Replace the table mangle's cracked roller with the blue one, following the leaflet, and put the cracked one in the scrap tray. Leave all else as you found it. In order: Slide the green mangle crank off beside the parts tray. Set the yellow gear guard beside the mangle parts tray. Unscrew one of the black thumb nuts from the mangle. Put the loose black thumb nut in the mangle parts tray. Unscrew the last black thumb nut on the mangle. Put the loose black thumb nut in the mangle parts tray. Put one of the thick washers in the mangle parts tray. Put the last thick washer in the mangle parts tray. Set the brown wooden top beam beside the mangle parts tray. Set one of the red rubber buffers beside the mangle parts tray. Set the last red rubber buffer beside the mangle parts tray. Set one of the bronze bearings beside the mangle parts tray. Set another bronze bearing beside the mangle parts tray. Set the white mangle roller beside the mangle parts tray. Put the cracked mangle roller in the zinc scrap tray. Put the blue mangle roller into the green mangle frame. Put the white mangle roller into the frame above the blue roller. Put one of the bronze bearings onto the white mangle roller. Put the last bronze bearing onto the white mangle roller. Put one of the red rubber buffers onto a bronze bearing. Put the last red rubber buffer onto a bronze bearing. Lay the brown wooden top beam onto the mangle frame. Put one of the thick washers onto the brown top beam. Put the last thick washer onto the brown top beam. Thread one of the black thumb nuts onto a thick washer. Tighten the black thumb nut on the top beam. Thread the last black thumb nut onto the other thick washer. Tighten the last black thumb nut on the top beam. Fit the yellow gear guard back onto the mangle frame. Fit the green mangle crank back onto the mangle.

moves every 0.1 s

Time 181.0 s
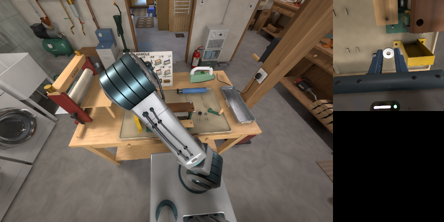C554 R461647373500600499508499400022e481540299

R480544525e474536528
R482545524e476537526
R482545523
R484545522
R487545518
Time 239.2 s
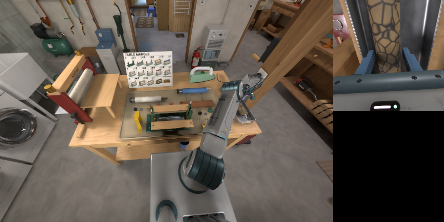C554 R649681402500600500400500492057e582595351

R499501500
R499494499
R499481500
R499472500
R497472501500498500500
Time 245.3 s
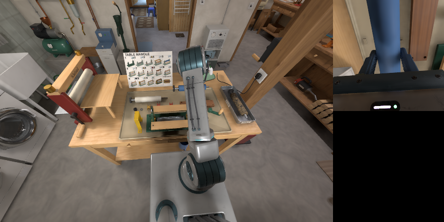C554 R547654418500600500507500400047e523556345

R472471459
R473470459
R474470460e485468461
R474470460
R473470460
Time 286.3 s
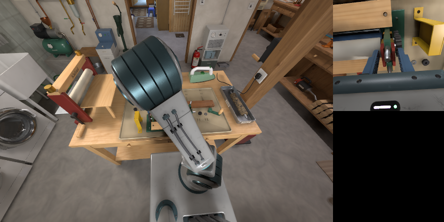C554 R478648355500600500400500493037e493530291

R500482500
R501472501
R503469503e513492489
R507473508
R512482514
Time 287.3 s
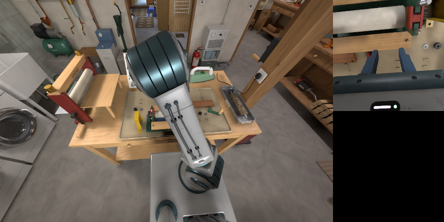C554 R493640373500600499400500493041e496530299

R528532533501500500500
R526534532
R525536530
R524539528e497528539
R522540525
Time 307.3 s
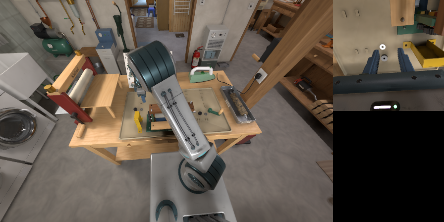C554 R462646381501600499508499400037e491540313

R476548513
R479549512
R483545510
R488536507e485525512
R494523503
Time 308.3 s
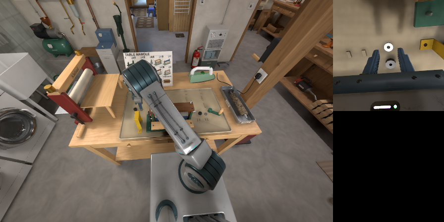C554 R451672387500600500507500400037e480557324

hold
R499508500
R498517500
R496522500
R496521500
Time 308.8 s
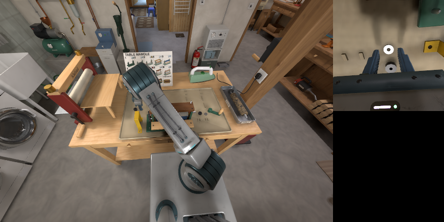C554 R450678387500600500508500400037e478561326

R498517500
R500512500
R501506500
hold
R500500500
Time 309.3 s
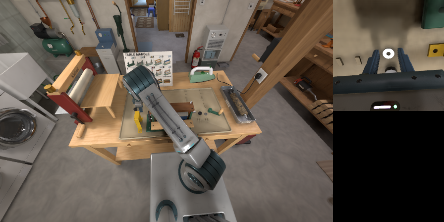C554 R450683387500600500508500400037e477564328

R500500500500501500463
hold
R500500500500500500500
hold
R500498500
R500493500
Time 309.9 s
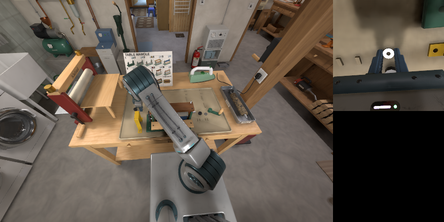C554 R450683387500600500507500400022e477564328

R500485500
R500476499
R501470499
R501471500
R501478500e503489492
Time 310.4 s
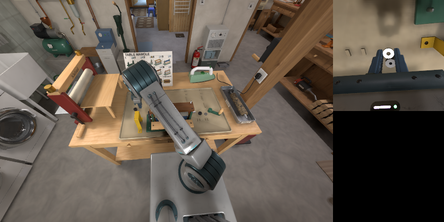C554 R450671387500600500507500400022e480557324

R500488500e500495494
hold
hold
hold
hold
R506490493
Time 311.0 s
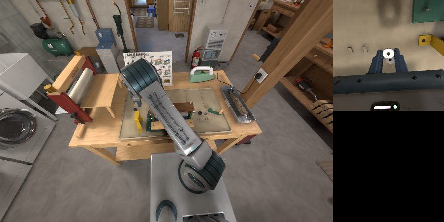C554 R450668387500600500507500400022e480556323

R512479485
R518467477
R520461473
R521457472
R521455472
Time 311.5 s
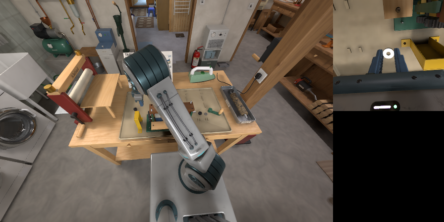C554 R458651376500600501507501400022e489540311

R522456472
R523458470499499500500e529470466
R526463467
R527469463
R527478464
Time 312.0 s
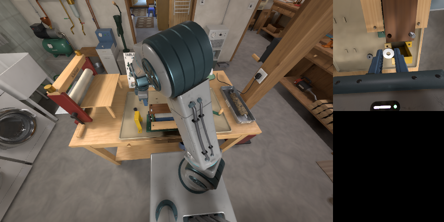C554 R470631359499600500508500400022e506525294

R524487469
R516497479
R509504489
R503505496
hold
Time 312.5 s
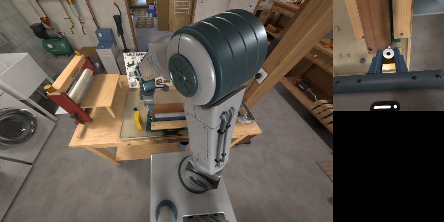C554 R478629350500600500508500400022e515521287

hold
hold
R500502500
R500505500
R501507500
R501508500
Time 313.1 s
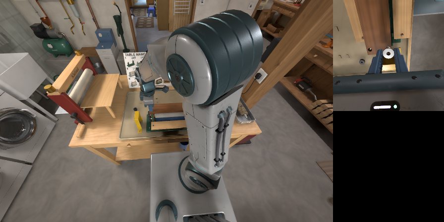C554 R478631350500600500508500400022e514521287

R500510500
R500511500
R500509500
R500507500
R500504500
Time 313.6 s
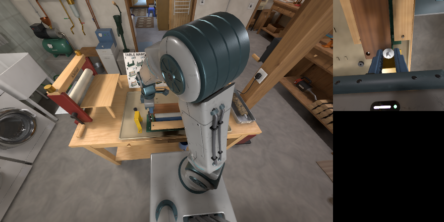C554 R478636350500600500508500400022e512522289

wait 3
R500500500
hold
R500500500500500500514
R500500500500500500510
hold
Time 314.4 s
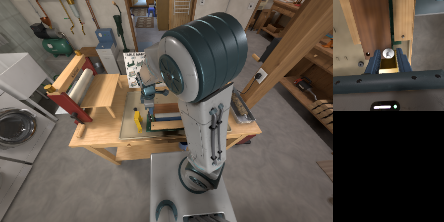C554 R478636350500600500508500400032e512522289

hold
R500498500
R501489500
R502480500
R507480501
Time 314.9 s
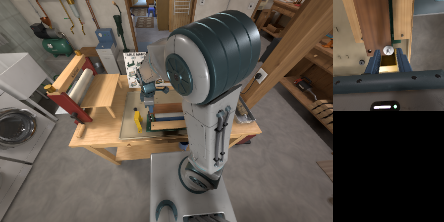C554 R478631350500600500508500400032e514521288

R514486504
R528492508
R541496510500500500505
R551498511
R553498513
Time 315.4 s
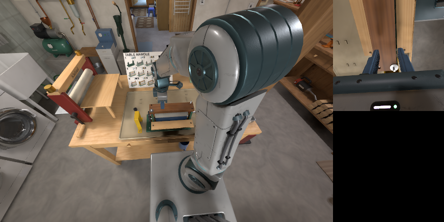C554 R497628354499600500508500400037e522519286

R553499514
R553500514
R554502513
R554503513
R553506513e500503512
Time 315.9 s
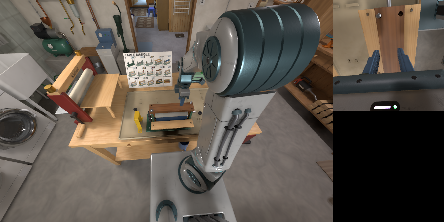C554 R525628361499600500508500400037e527519288

R552508513e497504517
R551513513
R550518513
R548525512
R544531511501500499500
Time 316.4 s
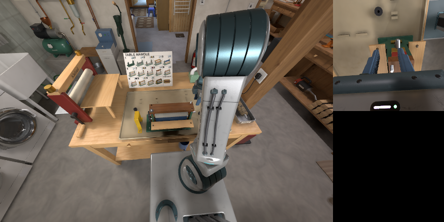C554 R551638368499600499508499400037e526523302

R541535511
R538538510
R536540509
R534542509
R533542509e519526538
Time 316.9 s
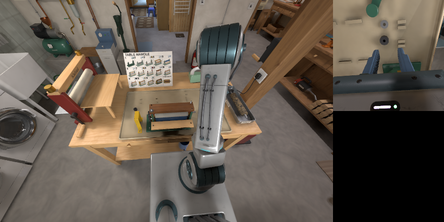C554 R570659373500600500508500400037e533533323

R532540508e520527535
R526533506
R519524504
R510513502
hold
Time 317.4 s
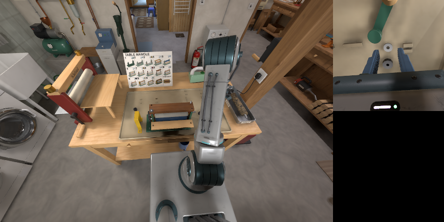C554 R580672375500600500508500400037e541544336

hold
hold
R498508501500501500500
R496517501
R495522501
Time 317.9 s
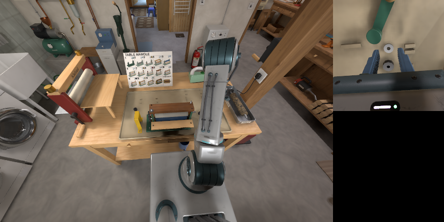C554 R579676375500600500507500400037e542546337

R496521500
R498517499
R499512500
R500506500
hold
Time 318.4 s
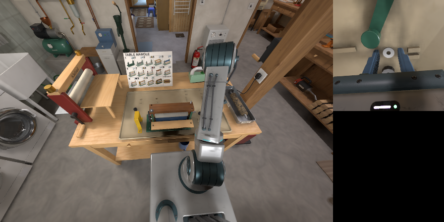C554 R578683375500600500507500400037e544550341

hold
R500500500500500499462
hold
R500500500500500500500
hold
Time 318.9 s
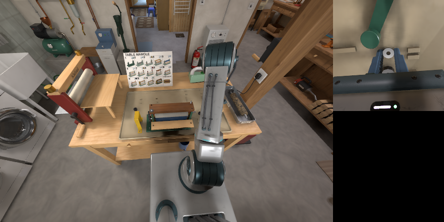C554 R578683375500600500507500400022e544550341

R500499500
R500493500
R500485500
R500476500
R499470500e488484486
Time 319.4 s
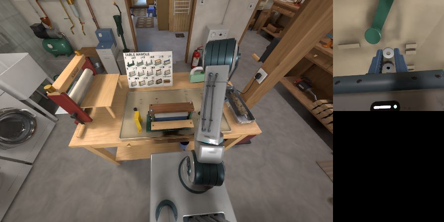C554 R578676375500600500507500400022e542546338

R500471499e488486486
R500478499
R500488500
hold
hold
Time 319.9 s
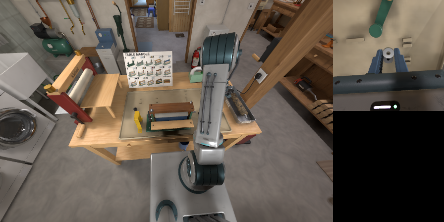C554 R578668375500600500507500400022e539541333

hold
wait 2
R492492498
R482482495
R473470492
R469464491
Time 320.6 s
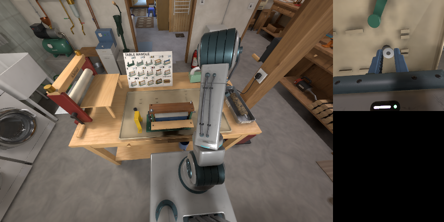C554 R572661373500600500507500400022e534536327

R468460492
R469458492
R470457492e486479461
R470457492e490482460
R467460492499499500500e495484461
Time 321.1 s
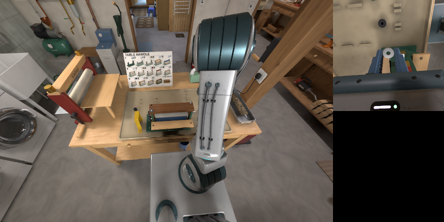C554 R555639369500600501507501400022e526525307

R465464491
R467474491
R471486493
R480498496
R489505498
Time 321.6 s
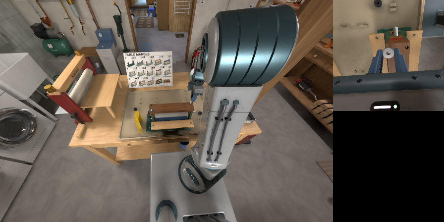C554 R540628366501600500508500400022e527520293

R496506499500500501500
hold
hold
hold
R500502500
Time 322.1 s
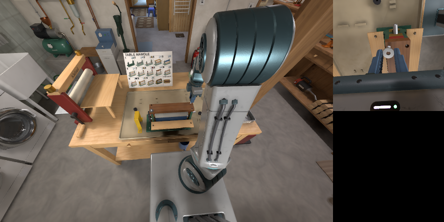C554 R539629365500600500508500400022e526520294

R500504500
R500507500
R501509500
R501510500
R500510500
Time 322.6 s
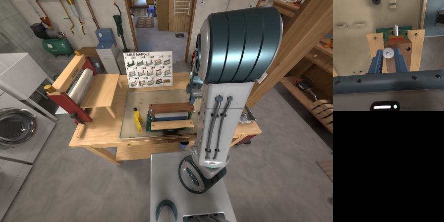C554 R539634365500600500508500400022e525521296

R500509501
R500507500
R500504500
hold
hold
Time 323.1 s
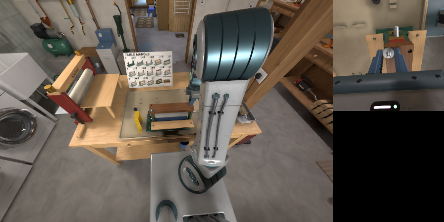C554 R539636365500600500508500400022e524522298

R500500500500500500514
R500500500500500500510
hold
hold
R500499500
R501493500
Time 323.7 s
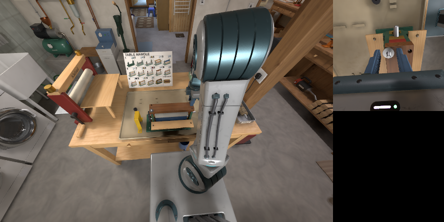C554 R539636365500600500508500400032e525522298

R503487501
R510488503
R519495506
R528507510
R534518512500500500509
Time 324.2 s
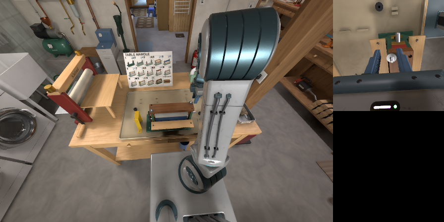C554 R545632367500600500508500400032e526522300

R534530512e498515537
R532538512
R528544510
R525547509
R522548507
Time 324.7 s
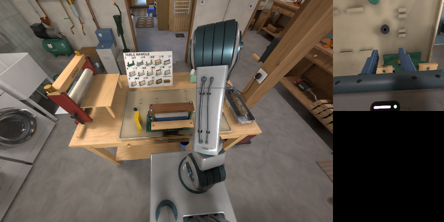C554 R562653373500600499508499400041e528532321

R518547506
R513539505
R509529503e508517520
R504515501
hold
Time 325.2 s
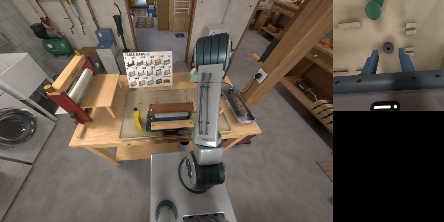C554 R568671375500600499508500400041e534542334

hold
hold
R499508500500501500500
R497517500
R497522500
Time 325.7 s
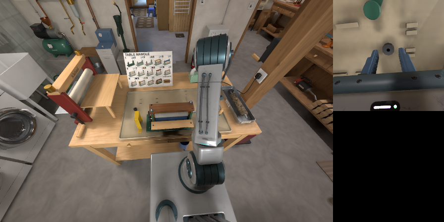C554 R568674375500600500507500400041e535544336

R497522500
R498517500
R499512500
R500506500
hold
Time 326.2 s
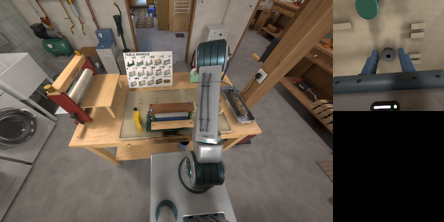C554 R567682375500600500507500400041e537548340

hold
R500500500500500500460
R500500500500500500460
R500500500500500500464
hold
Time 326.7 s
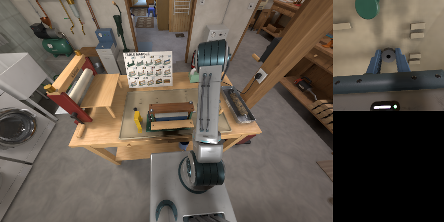C554 R567682375500600500507500400027e537548340

R500498500
R500493500
R500486500
R500476500
R500470500e488483483
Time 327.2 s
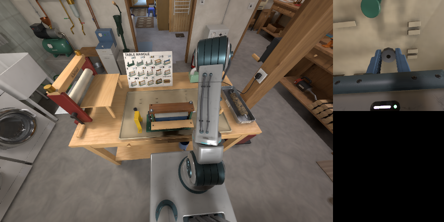C554 R567675375500600500507500400027e535545337

R500471499
R499478499
R500488500
hold
hold
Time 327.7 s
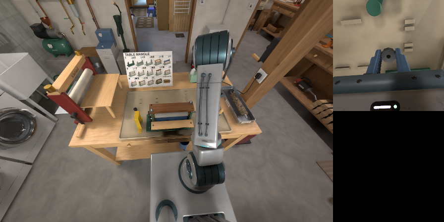C554 R567667375500600500507500400027e532540331

R500500500
R499497500
R495487498500496500500
R490475496500491500500
R484461493500486499500
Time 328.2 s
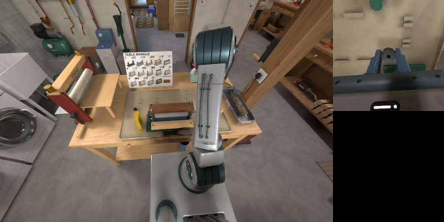C554 R564660374500600500515500401027e531536327

R481452492500484500500
R478449491500483500500e492474456
R476450491500482500500e494477456
R470453489499481500500
R467458488499482500500
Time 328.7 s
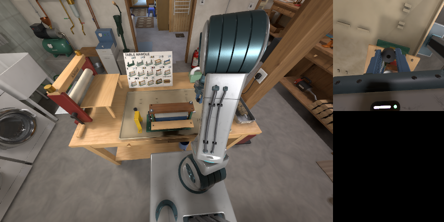C554 R551635369500600500546500411027e528524304

R467469488500485500500
R470482489500488500500
R479496493499492500500
R488505496499496500500
R495506499
